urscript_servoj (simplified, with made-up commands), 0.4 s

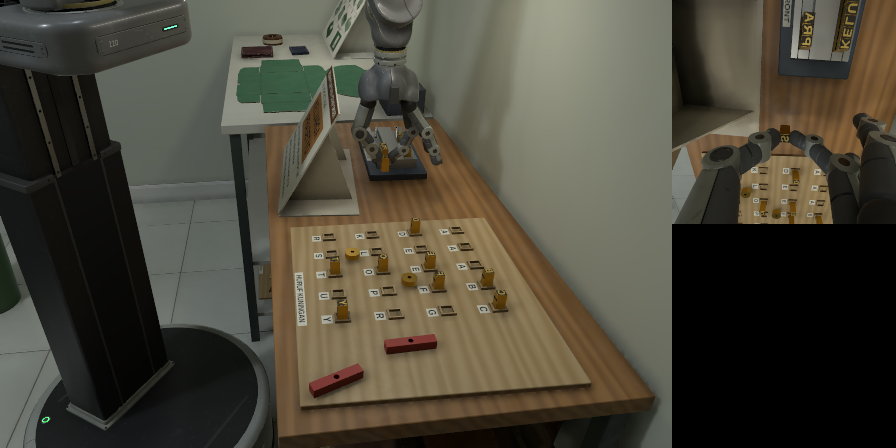R joints -29 49 9 106 -23 30 9, 481 305 929, 0 0 -100, 85 53 0, 9, tips 0 -16 176, 30 98 175, 0 16 178, -30 98 175. Torso joints 935. Base. Camera 842 -622 1372, -38 76 -53, 89 45 0
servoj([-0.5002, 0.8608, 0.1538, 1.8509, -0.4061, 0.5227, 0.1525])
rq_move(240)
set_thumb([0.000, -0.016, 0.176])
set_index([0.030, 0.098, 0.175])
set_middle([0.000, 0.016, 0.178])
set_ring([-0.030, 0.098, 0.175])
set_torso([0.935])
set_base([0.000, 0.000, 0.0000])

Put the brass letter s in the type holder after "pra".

servoj([-0.6847, 0.9010, 0.1468, 1.7494, -0.3868, 0.5864, 0.2724])
rq_move(255)
set_thumb([0.000, -0.005, 0.171])
set_index([0.030, 0.094, 0.177])
set_middle([0.000, -0.002, 0.170])
set_ring([-0.030, 0.094, 0.177])
set_base([0.000, 0.000, -0.0003])
